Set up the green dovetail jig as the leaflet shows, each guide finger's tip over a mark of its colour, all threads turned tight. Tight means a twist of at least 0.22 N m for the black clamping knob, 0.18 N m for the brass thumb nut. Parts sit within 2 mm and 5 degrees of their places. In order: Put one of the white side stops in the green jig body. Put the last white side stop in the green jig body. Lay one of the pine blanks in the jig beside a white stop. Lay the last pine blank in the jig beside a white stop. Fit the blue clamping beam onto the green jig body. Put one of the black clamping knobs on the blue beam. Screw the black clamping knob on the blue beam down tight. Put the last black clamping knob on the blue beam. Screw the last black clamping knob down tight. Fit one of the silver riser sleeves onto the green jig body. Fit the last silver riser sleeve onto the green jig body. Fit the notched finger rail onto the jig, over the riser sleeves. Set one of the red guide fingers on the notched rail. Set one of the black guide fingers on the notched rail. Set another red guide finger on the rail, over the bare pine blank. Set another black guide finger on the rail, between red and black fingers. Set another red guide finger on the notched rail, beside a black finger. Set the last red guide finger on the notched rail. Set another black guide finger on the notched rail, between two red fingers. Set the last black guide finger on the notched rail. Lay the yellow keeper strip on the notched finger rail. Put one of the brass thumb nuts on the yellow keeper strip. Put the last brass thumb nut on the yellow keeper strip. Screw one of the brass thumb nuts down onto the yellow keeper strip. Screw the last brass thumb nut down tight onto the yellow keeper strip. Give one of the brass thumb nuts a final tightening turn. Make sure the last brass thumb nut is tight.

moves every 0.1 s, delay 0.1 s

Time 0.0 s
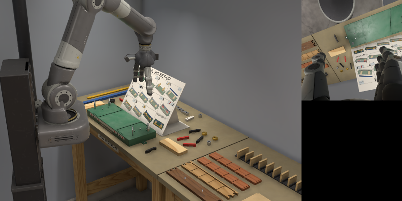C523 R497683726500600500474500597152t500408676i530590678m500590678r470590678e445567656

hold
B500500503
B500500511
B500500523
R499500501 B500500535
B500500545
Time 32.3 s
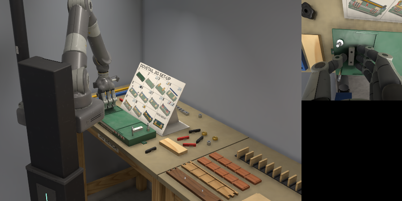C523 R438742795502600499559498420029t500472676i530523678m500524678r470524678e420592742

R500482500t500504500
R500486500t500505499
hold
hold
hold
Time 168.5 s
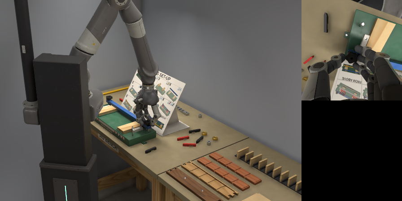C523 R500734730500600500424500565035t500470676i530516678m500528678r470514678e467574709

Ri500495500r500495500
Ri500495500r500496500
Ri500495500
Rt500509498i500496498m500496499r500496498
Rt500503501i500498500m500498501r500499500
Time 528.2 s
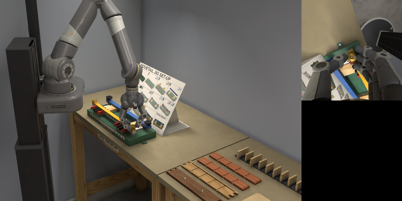C523 R481732716500600500401500485023t500476675i530518677m500523679r470517677e439582755

Rt500501500m500498500
Rt500499500i500501500m500501500r500501500
Rt500498500i500503500m500502500r500503500
Rt500497500i500504500m500503500r500504500
R500500500t500496500i500505500m500505500r500505500
Rt500493500i500508501m500506500r500509501
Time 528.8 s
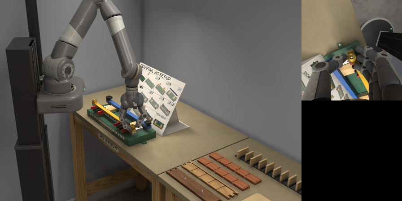C523 R481732716500600500401500484028t500474676i530520677m500525679r470519677e439582755

Rt500495500i500508501m500504499r500509501
hold
hold
R500499500501497500500
R500497500500478500500i500501500
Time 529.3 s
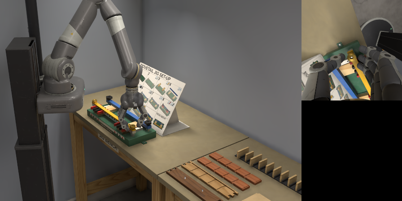C523 R481732716500600500401500484039t500468676i530529678m500530678r470529678e439582755

R500496500500457500500
R500497500500449500500
R500499499500448500500
R500500500500448500500
R500500500500448500500
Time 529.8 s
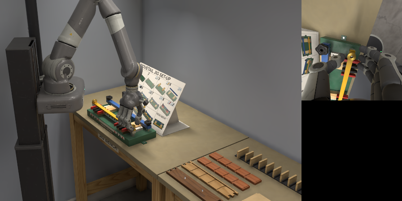C523 R481731716500600500439500421039t500468676i530530678m500530678r470530678e439576744

R500500500500448500500
R500500500500448500500
R500499500500448500500
R500499500500448500500
R499500500500449501500
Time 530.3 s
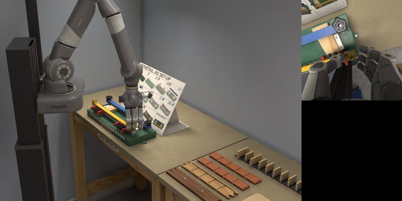C523 R481731716500600500535499406039t500468676i530530678m500530678r470530678e440573731

R499500499500449501500
R500500500500448500500
R500500500500448500500
R500500500500448500500
R500500500501448500500
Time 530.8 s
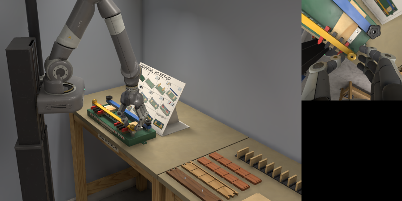C523 R481731716500600499598500481039t500468676i530530678m500530678r470530678e441571722

R500500499500449501500
R500500499500449500500
R500500501500448500500
R500499500500448500500
R500500500500448500500
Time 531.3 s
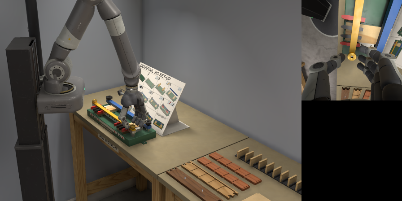C523 R481731716500600500568500573039t500468676i530530678m500530678r470530678e441571713

R500500500500448500500e501501488
R500500500500448500500
R500500500500448500500
R500500499500448501500
R500500500500448501500
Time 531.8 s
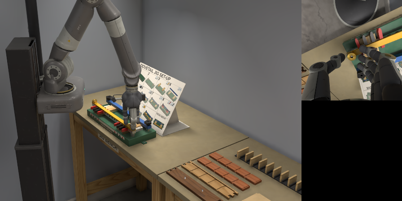C523 R481730716500600500474500596039t500468676i530530678m500530678r470530678e442571705

R500503500500449500500
R500505500500452500500
R500503500500470500500
R500501500
hold
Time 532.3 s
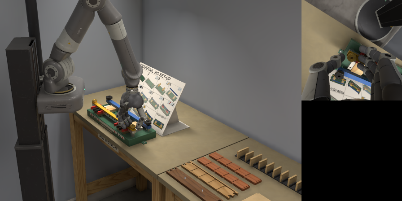C523 R481732716500600500409500542039t500468676i530530678m500530678r470530678e444573698

hold
Rt500505500i500496500m500496500r500496500
Rm500495500r500495500
Rt500505500i500496500m500495500r500495500
Rt500505500i500496500m500495500r500495500
